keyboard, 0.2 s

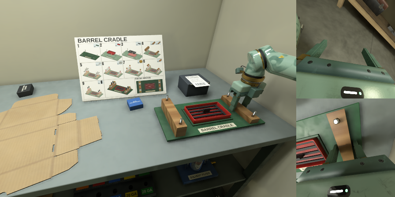R 387 358 457, 0 100 0, 98 0 21, 46. L -284 850 -420, 29 51 -81, -82 -31 -48, 110. Base. Head -14 34. Camera 1233, 0 56 83, 100 0 0

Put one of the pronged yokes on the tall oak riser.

R> r15 s1
